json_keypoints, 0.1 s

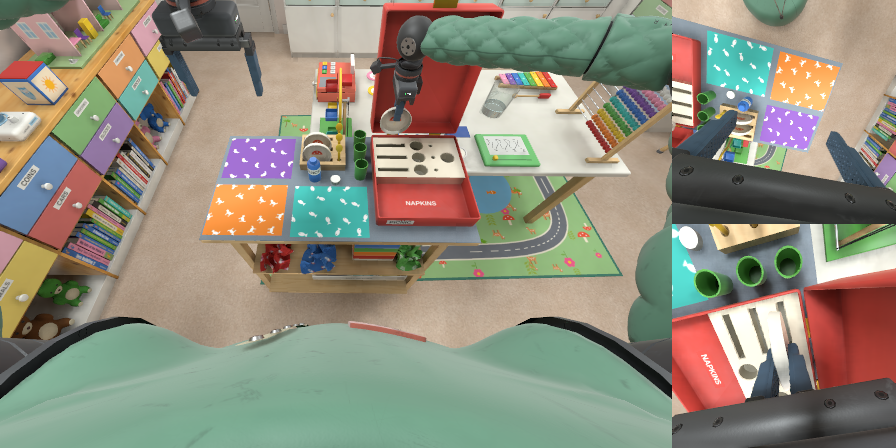R 809 -187 925, 0 1 -100, 100 -1 0, 12. L 578 203 1163, 0 0 -100, 0 100 0, 110. Base. Head 0 60. Camera 129 0 1451, 49 0 -87, 0 -100 0
{"right": {"points": [809.2, -188.4, 1045.3, 793.2, -187.2, 925.3, 825.1, -187.6, 925.3]}, "left": {"points": [577.6, 202.6, 1282.5, 577.9, 267.5, 1162.5, 578.0, 137.5, 1162.6]}, "base": [0.0, 0.0, 0.000], "head": [0.000, 1.051]}

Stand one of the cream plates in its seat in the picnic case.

{"right": {"points": [809.4, -192.7, 1018.7, 795.3, -192.0, 898.7, 823.5, -192.3, 898.7]}, "left": {"points": [578.5, 202.7, 1282.3, 578.7, 267.6, 1162.3, 578.8, 137.6, 1162.3]}, "base": [0.1, -0.2, 0.000]}
